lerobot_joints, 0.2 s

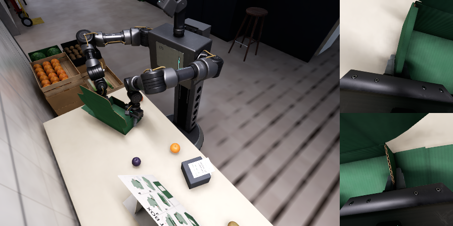R joints 98 35 -118 109 -56 -18 -31, 550 -242 17, 31 6 -95, 19 -98 0, 3. L joints 102 -10 -121 102 -66 -9 29, 478 1 20, 30 8 -95, 16 -99 -3, 11. Torso joints 695. Base. Camera 849 628 921, -50 -43 -75, -66 75 1
{"right_j1.pos": 97.5, "right_j2.pos": 35.4, "right_j3.pos": -118.5, "right_j4.pos": 108.7, "right_j5.pos": -56.1, "right_j6.pos": -17.6, "right_j7.pos": -31.0, "right_grip.pos": 3, "left_j1.pos": 101.9, "left_j2.pos": -9.7, "left_j3.pos": -120.9, "left_j4.pos": 101.8, "left_j5.pos": -65.5, "left_j6.pos": -9.3, "left_j7.pos": 29.2, "left_grip.pos": 10, "t1.pos": 694.8, "forward.pos": 0.0, "left.pos": 0.0, "turn_left.pos": 0.0}

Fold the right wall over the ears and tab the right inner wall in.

{"right_j1.pos": 96.6, "right_j2.pos": 34.9, "right_j3.pos": -118.6, "right_j4.pos": 107.2, "right_j5.pos": -55.4, "right_j6.pos": -16.8, "right_j7.pos": -32.2, "right_grip.pos": 17, "left_j1.pos": 100.4, "left_j2.pos": -11.3, "left_j3.pos": -122.7, "left_j4.pos": 100.7, "left_j5.pos": -66.1, "left_j6.pos": -11.3, "left_j7.pos": 30.5, "left_grip.pos": 9, "t1.pos": 692.5, "forward.pos": -0.1, "left.pos": 0.0, "turn_left.pos": 0.0}
